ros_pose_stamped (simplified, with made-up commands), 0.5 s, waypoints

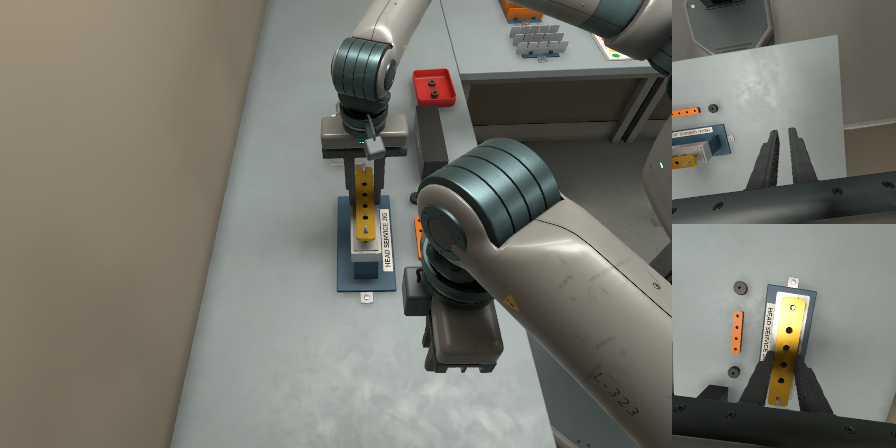R 634 -44 126, 0 -1 -100, 100 0 0, 32. L 564 286 240, 0 -1 -100, 0 100 -1, 16. Base. Camera 647 477 729, 5 -61 -79, -100 -1 -5
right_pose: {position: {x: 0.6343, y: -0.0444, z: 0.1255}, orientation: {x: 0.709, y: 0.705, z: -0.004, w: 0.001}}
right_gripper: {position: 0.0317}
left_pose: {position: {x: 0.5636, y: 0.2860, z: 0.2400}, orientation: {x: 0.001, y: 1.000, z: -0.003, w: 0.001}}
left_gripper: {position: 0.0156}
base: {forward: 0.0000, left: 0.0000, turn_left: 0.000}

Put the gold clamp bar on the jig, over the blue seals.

right_pose: {position: {x: 0.6349, y: -0.0442, z: 0.1256}, orientation: {x: 0.709, y: 0.705, z: 0.000, w: -0.002}}
right_gripper: {position: 0.0527}
left_pose: {position: {x: 0.5638, y: 0.2858, z: 0.2399}, orientation: {x: 0.001, y: 1.000, z: -0.003, w: 0.001}}
base: {forward: 0.0003, left: -0.0001, turn_left: 0.000}
